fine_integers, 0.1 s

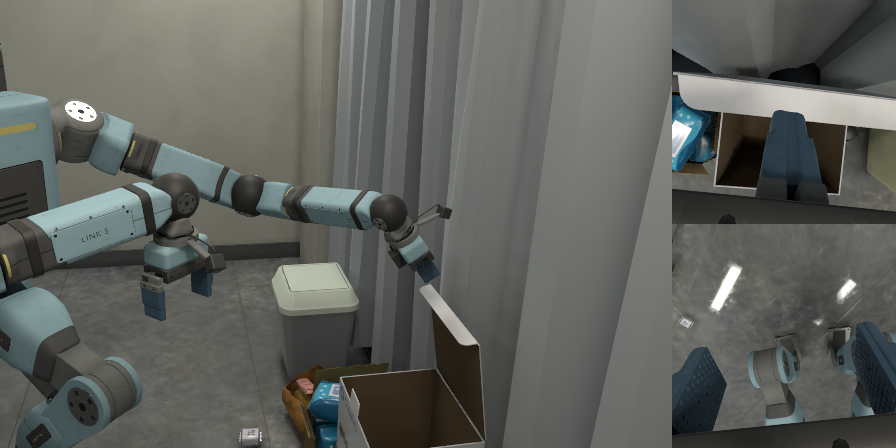R 585 56 828, 0 0 -100, 0 -100 0, 94. L 791 588 737, 42 40 -82, 68 -74 -2, 0. Camera 1326 -665 1336, -49 80 -34, 84 54 4
58452,5626,82757,31413,3,19,9400,79128,58827,73669,-25999,-10060,-8193,0

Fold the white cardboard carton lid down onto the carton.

58458,5618,82750,31417,4,9,9400,82288,60849,71935,-25456,-10600,-8794,0
